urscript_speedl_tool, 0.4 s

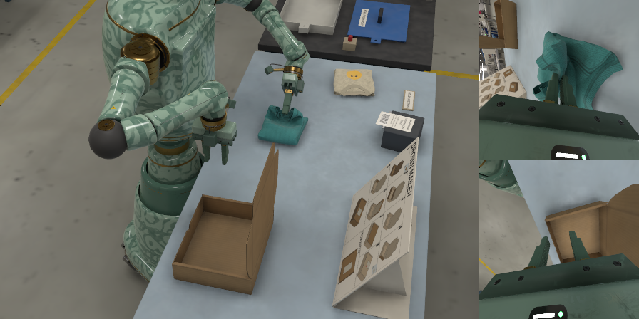R -81 1142 1304, 1 100 0, 96 -1 -29, 39. L 140 1310 1735, -20 62 -76, 17 78 60, 6. Base. Camera 1366, -1 66 75, 100 1 0

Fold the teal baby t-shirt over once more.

speedl(in_tool([0.000, 0.000, 0.000, 0.00, 0.00, 0.00]), a=5) # right
rq_move(163) # right
speedl(in_tool([0.000, 0.042, -0.004, 0.12, 0.00, -0.01]), a=5) # left
rq_move(242) # left
set_base([0.000, 0.000, 0.000])
